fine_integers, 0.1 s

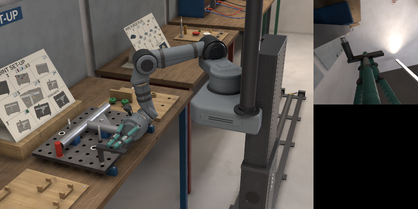R 387 355 123, 1 100 2, -87 1 -49, 17. Base. Camera -300 1414 917, 38 -81 -45, -91 -41 -4
38705,35536,12290,-13929,8159,8224,1721,0,0,0

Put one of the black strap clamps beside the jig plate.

38665,35502,12141,-13951,8135,8182,849,0,-2,1
